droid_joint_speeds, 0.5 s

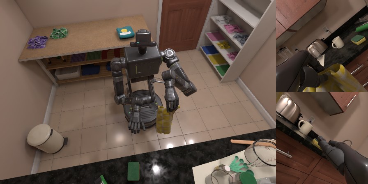R joints 31 6 -26 118 -37 -69 38, 596 -160 889, 69 -20 -70, 67 -18 72, 0, tips 64 95 79, 23 80 105, 5 85 111, -13 78 106, -32 68 91. L joints 78 17 -39 118 21 -101 42, 559 57 1059, 49 -8 -87, -86 14 -50, 0, tips 16 -38 125, 19 -53 126, 4 -53 125, -12 -46 121, -28 -49 109. Torso joints 183. Base. Camera 974 -188 1863, -59 8 -80, 19 98 -4

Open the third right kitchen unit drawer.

[0.00, 0.00, 0.01, 0.00, 0.01, 0.01, 0.00, 1.00, 0.000, 0.000, 0.000, 0.000, 0.000, 0.000, 0.000, 0.000, 0.000, 0.000, 0.000, 0.000, 0.000, 0.000, 0.000, 0.00, -0.01, -0.01, -0.01, 0.00, 0.00, 0.00, 1.00, 0.000, 0.000, 0.000, 0.000, 0.000, 0.000, 0.000, 0.000, 0.000, 0.000, 0.000, 0.000, 0.000, 0.000, 0.000, 0.000, 0.001, -0.004, 0.004]
